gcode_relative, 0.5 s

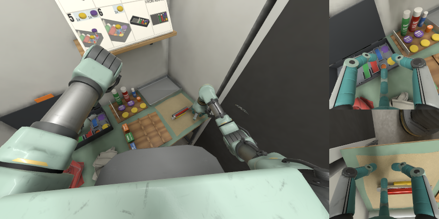R 505 -267 846, 0 1 -100, 9 100 1, 40, tips 0 -28 146, 24 14 146, -24 14 146. L 430 369 1015, 74 21 -65, 42 -89 20, 39, tips 0 28 147, 24 -14 146, -24 -14 146. Base. Head -5 55. Camera 98 -7 1532, 57 -5 -82, -9 -100 0

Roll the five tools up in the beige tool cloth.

T1 G91 G1 X-2.2 Y-2.4 Z-0.7 A0.0 B0.0 C1.5 S40.0
